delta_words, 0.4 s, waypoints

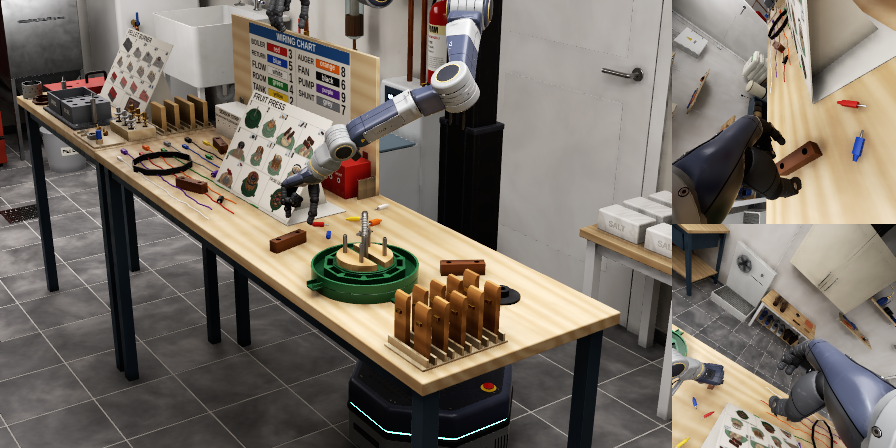R -114 443 2434, 0 100 0, -84 0 -54, 41, tips 15 19 124, 24 75 125, 6 75 125, -10 40 66, -21 39 60. L -100 898 2312, -13 98 -15, 77 0 -63, 36, tips 15 -11 125, 15 -82 125, 6 -44 74, -10 -40 66, -21 -39 60. Base. Camera 979, 0 37 93, 100 1 0

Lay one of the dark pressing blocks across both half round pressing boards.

R left 1 away 1 tipaway 0 open 1t500500500m500500500r500500500l500500500 L left 11 down 18 away 11 tipnear 1 cw 5 tipleft 1 close 8t500495500i500506500m500500500r500500500l500501500 B500500500
